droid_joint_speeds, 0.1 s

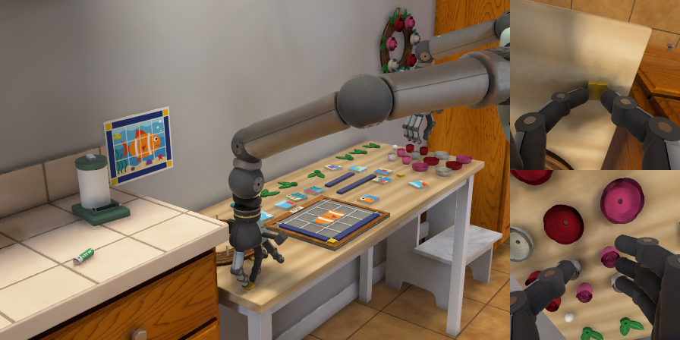R joints 100 33 -126 61 -66 22 39, 654 -360 825, 1 1 -100, 15 99 1, 39, tips 0 -29 145, 23 27 146, 0 27 146, -23 27 146. L joints 93 80 -119 73 -64 8 9, 410 658 746, 1 0 -100, -25 97 0, 11, tips 0 15 145, 23 -100 132, 0 -14 147, -23 -100 131. Torso joints 671. Base. Camera -526 1436 1410, 72 -62 -32, -66 -75 -3

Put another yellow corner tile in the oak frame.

[0.00, -0.01, 0.00, -0.01, 0.00, 0.00, 0.00, 0.69, 0.000, 0.000, 0.000, 0.000, 0.000, 0.000, 0.000, 0.000, 0.000, 0.000, 0.000, 0.000, -0.04, -0.02, -0.01, -0.04, 0.04, 0.03, 0.00, 0.91, 0.000, 0.000, 0.000, 0.000, 0.000, 0.000, 0.000, 0.000, 0.000, 0.000, 0.000, 0.000, 0.000, 0.000, 0.000, 0.00]
